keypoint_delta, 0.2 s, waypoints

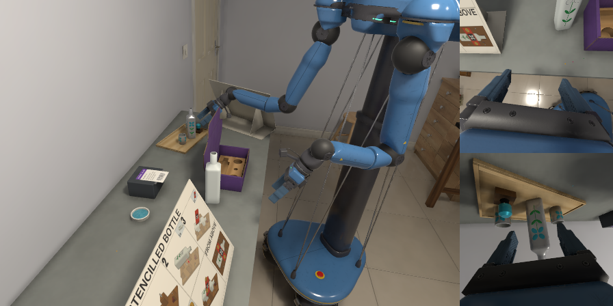R -126 661 1470, -73 64 -21, 28 0 -96, 78. L 193 632 808, -59 81 -1, 25 20 95, 94. Base. Camera 773, 3 51 86, 100 -5 0

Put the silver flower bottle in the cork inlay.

R483514493501501502499501501 L500500500 B500500500
